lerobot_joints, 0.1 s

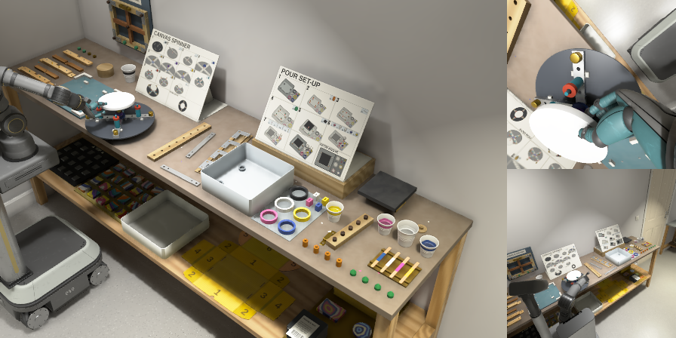R joints 8 -20 -51 126 34 48 101, 341 -267 980, 99 -1 -11, -11 3 -99, 6, tips 12 28 104, 21 46 105, 6 48 105. Torso joints 418. Base. Camera -819 -2094 2248, 60 52 -61, 66 -75 -1
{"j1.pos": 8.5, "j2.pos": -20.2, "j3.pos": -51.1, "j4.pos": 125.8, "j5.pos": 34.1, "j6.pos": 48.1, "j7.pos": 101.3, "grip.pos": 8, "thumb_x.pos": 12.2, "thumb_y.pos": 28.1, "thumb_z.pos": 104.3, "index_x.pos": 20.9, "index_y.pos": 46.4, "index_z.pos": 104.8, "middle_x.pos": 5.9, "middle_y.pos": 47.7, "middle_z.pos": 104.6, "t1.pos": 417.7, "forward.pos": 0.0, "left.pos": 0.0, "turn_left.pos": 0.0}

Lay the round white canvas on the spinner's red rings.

{"j1.pos": 5.1, "j2.pos": -18.8, "j3.pos": -56.8, "j4.pos": 126.6, "j5.pos": 39.9, "j6.pos": 49.2, "j7.pos": 96.3, "grip.pos": 0, "thumb_x.pos": 16.3, "thumb_y.pos": 53.3, "thumb_z.pos": 93.2, "index_x.pos": 17.9, "index_y.pos": 35.8, "index_z.pos": 100.4, "middle_x.pos": 4.8, "middle_y.pos": 38.5, "middle_z.pos": 100.0, "t1.pos": 417.7, "forward.pos": 0.0, "left.pos": 0.0, "turn_left.pos": 0.0}
